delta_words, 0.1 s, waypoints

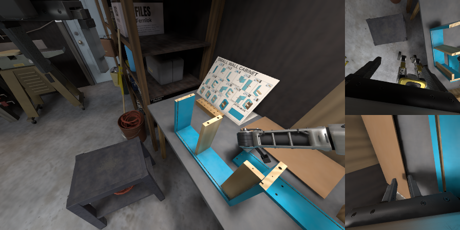R 435 505 331, 71 60 37, -54 80 -28, 29. L -201 90 237, 0 100 1, 100 0 0, 110. Base. Head 0 44. Camera 541, 0 70 72, 100 0 0

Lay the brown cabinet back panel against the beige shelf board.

R right 5 down 13 away 3 tipnear 1 L right 0 ccw 1 B500500500 E500498
